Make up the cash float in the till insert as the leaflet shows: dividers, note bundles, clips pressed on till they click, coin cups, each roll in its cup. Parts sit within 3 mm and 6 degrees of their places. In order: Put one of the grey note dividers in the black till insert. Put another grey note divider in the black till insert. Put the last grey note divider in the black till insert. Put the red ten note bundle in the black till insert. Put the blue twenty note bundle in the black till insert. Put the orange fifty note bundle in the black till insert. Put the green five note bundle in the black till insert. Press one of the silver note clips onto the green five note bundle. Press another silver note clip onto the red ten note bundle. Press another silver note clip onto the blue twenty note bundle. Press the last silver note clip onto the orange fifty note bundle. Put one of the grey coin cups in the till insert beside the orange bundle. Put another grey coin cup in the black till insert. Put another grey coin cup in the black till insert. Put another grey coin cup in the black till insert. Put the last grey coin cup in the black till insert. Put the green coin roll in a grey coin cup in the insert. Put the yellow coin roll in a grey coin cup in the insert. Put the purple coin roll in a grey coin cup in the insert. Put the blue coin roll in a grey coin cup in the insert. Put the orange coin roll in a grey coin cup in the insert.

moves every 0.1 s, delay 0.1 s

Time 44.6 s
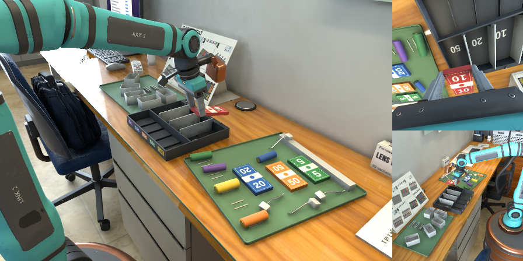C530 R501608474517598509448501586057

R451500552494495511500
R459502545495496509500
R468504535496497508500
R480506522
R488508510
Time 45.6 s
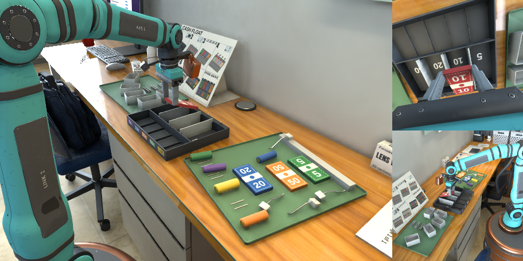C530 R478611499500600500442500582057

hold
R500498499500499500500
R500498498
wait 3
R500503499
R500508499
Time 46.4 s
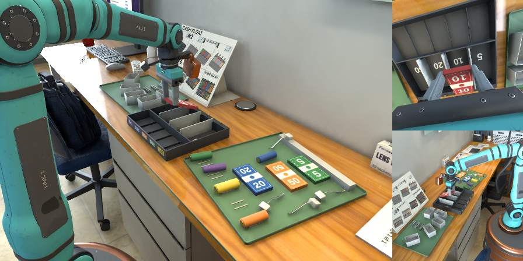C530 R478611499500600500441500581057

R499517499
R499523499
R499525499
R500523499
R500516499
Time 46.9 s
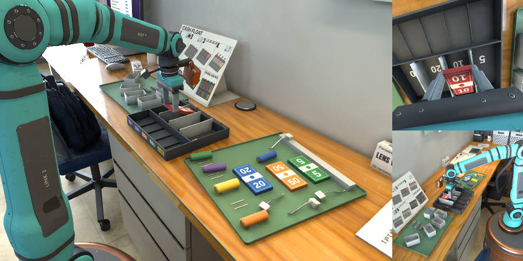C530 R478619499500600500441500581057

R500510499
hold
hold
hold
hold
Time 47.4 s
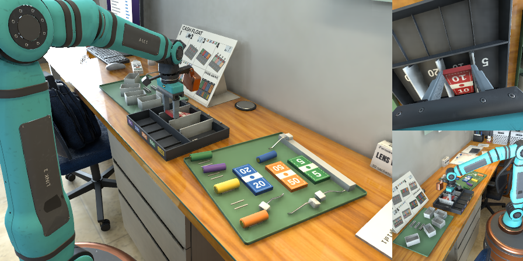C530 R478624499500600500441500581057

R499499499500500500514
R499499499500500500511
hold
hold
R500495498
R501488498500501500500
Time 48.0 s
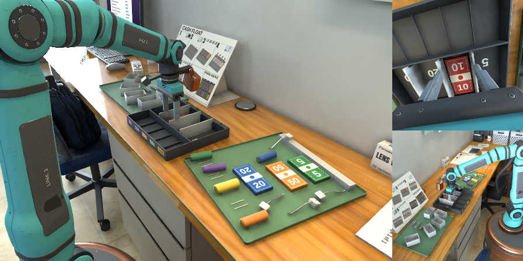C530 R478625499500600500442500581068

R506482492501505499500
R514482483502512498500
R526486469503522495500
R538492456503532493500
R546496447503539491504
